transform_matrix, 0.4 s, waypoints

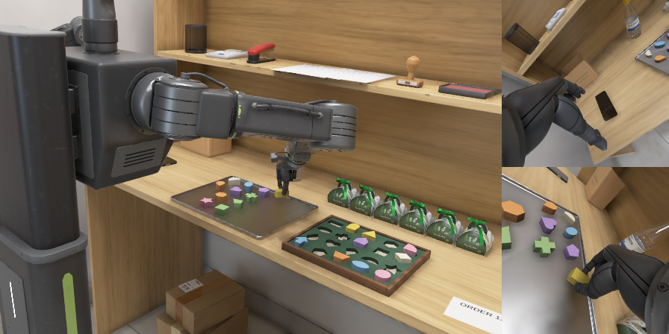R 575 -74 44, 0 0 -100, 56 83 0, 8, tips 13 25 104, 13 54 105, 6 37 59, -8 34 53, -18 33 48. L 361 414 281, 0 0 -100, -100 0 0, 81, tips 13 10 103, 18 -89 104, 3 -90 105, -11 -90 102, -24 -88 86. Base. Camera -454 -818 552, 72 61 -33, 66 -75 5
right matrix: -0.829 0.559 -0.004 0.575 0.559 0.829 0.001 -0.074 0.004 -0.001 -1.000 0.044; gripper: 0.008; thumb: 0.013 0.025 0.104; index: 0.013 0.054 0.105; middle: 0.006 0.037 0.059; ring: -0.008 0.034 0.053; little: -0.018 0.033 0.048
left matrix: 0.000 -1.000 -0.003 0.361 -1.000 0.000 -0.002 0.414 0.002 0.003 -1.000 0.281; gripper: 0.081; thumb: 0.013 0.010 0.103; index: 0.018 -0.089 0.104; middle: 0.003 -0.090 0.105; ring: -0.011 -0.090 0.102; little: -0.024 -0.088 0.086
base: 0.000 0.000 0.000

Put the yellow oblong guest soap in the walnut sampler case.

right matrix: -0.539 0.842 -0.004 0.565 0.842 0.539 0.000 -0.159 0.002 -0.003 -1.000 0.069; gripper: 0.000; thumb: 0.013 0.032 0.103; index: 0.013 0.049 0.103; middle: 0.006 0.037 0.055; ring: -0.008 0.034 0.051; little: -0.017 0.033 0.045
left matrix: 0.000 -1.000 -0.002 0.361 -1.000 0.000 -0.002 0.414 0.002 0.002 -1.000 0.281
